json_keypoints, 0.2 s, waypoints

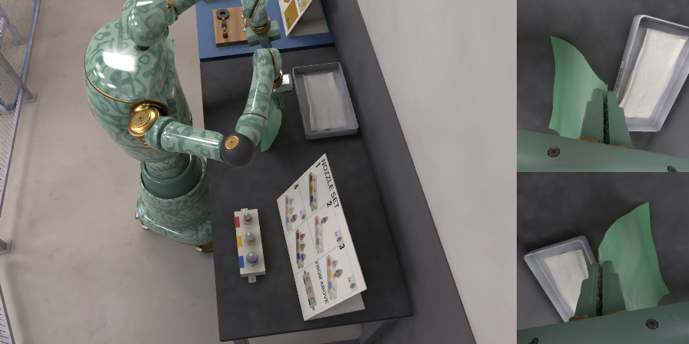R 481 -142 244, 19 0 -98, -98 10 -19, 3. L 476 97 243, 20 -1 -98, 98 -1 20, 2. Base. Camera 352 -1054 1402, 2 50 -87, 99 -12 -4
{"right": {"points": [458.3, -141.9, 362.1, 491.7, -143.4, 246.3, 469.7, -141.0, 242.1]}, "left": {"points": [452.4, 97.7, 360.6, 487.5, 96.5, 245.4, 465.5, 96.8, 240.8]}, "base": [0.0, 0.0, 0.000]}

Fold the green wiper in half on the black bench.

{"right": {"points": [469.1, -114.2, 404.5, 509.2, -115.2, 291.0, 489.9, -113.3, 285.9]}, "left": {"points": [461.1, 124.3, 404.0, 503.6, 124.4, 291.2, 483.1, 124.6, 285.5]}}
